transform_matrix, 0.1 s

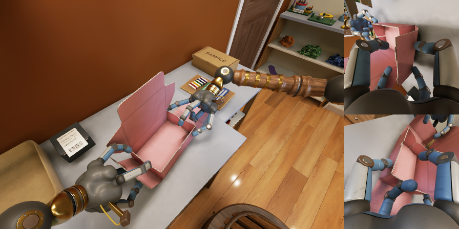R 608 -96 66, -1 89 -45, 100 1 0, 156, tips 0 -47 178, 72 0 179, 0 129 170, 26 -1 113. L 611 179 111, 11 -74 -66, -77 36 -53, 96, tips 0 58 179, 58 0 179, 0 -58 179, -59 1 179. Base. Camera 379 229 623, 44 -46 -77, -73 -68 -1
right matrix: -0.004 1.000 -0.007 0.608 0.453 0.008 0.891 -0.096 0.891 0.001 -0.453 0.066; gripper: 0.156; thumb: 0.000 -0.047 0.178; index: 0.072 0.000 0.179; middle: 0.000 0.129 0.170; ring: 0.026 -0.001 0.113
left matrix: -0.634 -0.766 0.107 0.611 -0.563 0.362 -0.743 0.179 0.531 -0.531 -0.661 0.111; gripper: 0.096; thumb: 0.000 0.058 0.179; index: 0.058 0.000 0.179; middle: 0.000 -0.058 0.179; ring: -0.059 0.001 0.179
base: 0.000 0.000 0.000

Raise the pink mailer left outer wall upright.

right matrix: -0.006 1.000 -0.008 0.608 0.452 0.010 0.892 -0.095 0.892 0.002 -0.452 0.066; gripper: 0.142; thumb: 0.000 -0.042 0.177; middle: 0.000 0.121 0.175; ring: 0.026 0.000 0.113
left matrix: -0.638 -0.762 0.112 0.614 -0.525 0.324 -0.787 0.160 0.563 -0.561 -0.606 0.125; thumb: 0.000 0.057 0.179; ring: -0.058 -0.001 0.179
